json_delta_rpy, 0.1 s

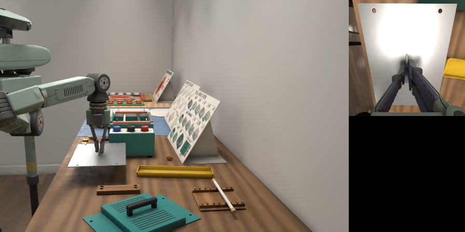R 532 40 100, 1 0 -100, 88 48 1, 6. Base. Camera 1209 -1003 473, -34 92 -20, 94 35 2

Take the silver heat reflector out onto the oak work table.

{"arm": {"position": {"x": -1.1, "y": 0.1, "z": -17.2}, "grip": 0.00}}
